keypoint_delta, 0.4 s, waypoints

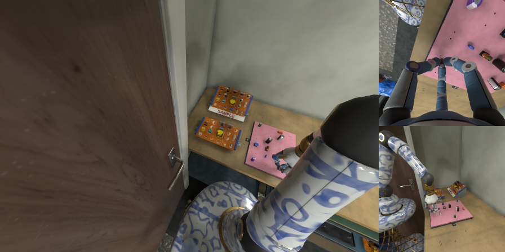R 439 628 218, -1 100 0, 47 0 89, 8, tips 0 -12 146, 10 6 146, -11 6 146. Base. Camera 678, 0 81 59, 100 0 0

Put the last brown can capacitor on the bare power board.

R424457545496500511503500483t500507497i491495495m509495495 B500500500
